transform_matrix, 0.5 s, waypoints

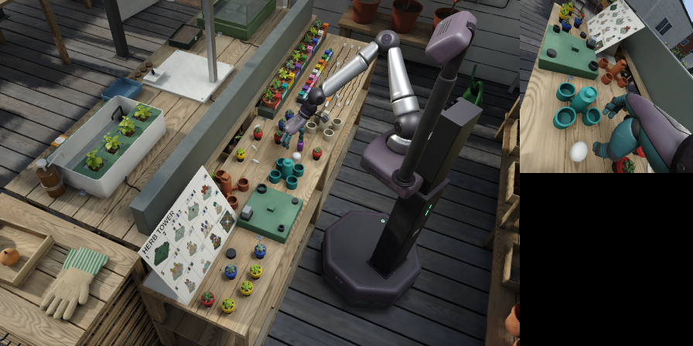R 423 274 128, 0 -1 -100, 15 99 -1, 54, tips 15 12 124, 23 81 126, 6 81 125, -10 40 66, -21 39 60. Base. Camera -479 1282 1461, 49 -44 -75, -65 -76 3
matrix: -0.989 0.147 -0.004 0.423 0.147 0.989 -0.005 0.274 0.003 -0.006 -1.000 0.128; gripper: 0.054; thumb: 0.015 0.012 0.124; index: 0.023 0.081 0.126; middle: 0.006 0.081 0.125; ring: -0.010 0.040 0.066; little: -0.021 0.039 0.060
base: 0.000 0.000 0.000

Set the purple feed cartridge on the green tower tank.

matrix: -0.995 -0.096 -0.003 0.456 -0.096 0.995 0.001 0.182 0.003 0.001 -1.000 0.093; thumb: 0.015 0.011 0.124; index: 0.024 0.082 0.126; ring: -0.010 0.040 0.065; little: -0.021 0.039 0.059
